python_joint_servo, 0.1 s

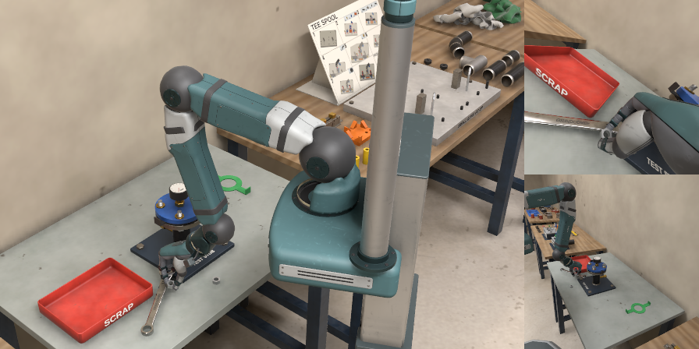R joints 12 71 127 -59 16, 445 -59 29, 11 14 -98, 91 -42 5, 7, tips 15 29 125, 16 58 125, 7 45 63. Torso joints 816. Base. Camera -112 1333 1333, 19 -81 -55, -97 -23 0
arm.servo_j([0.214, 1.239, 2.219, -1.027, 0.271])
arm.gripper.move(0.007)
arm.move_thumb(0.015, 0.029, 0.125)
arm.move_index(0.016, 0.058, 0.125)
arm.move_middle(0.007, 0.045, 0.063)
torso.move(0.816)
base.move(0.000, 0.000, 0.000)

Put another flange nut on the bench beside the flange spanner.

arm.servo_j([0.214, 1.238, 2.218, -1.022, 0.271])
arm.gripper.move(0.000)
arm.move_thumb(0.015, 0.030, 0.124)
arm.move_index(0.016, 0.057, 0.124)
